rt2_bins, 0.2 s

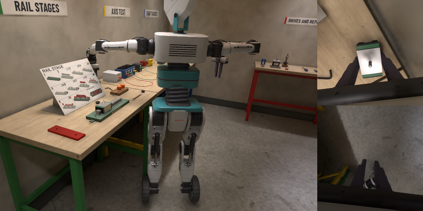R 405 -414 122, 0 0 -100, -77 -64 0, 22. L 448 645 25, 0 0 -100, 76 64 0, 58. Base. Camera -1399 261 588, 92 -9 -38, -8 -100 5

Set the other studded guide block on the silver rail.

0 128 128 128 128 128 128 210 127 122 146 128 128 128 160 128 128 128
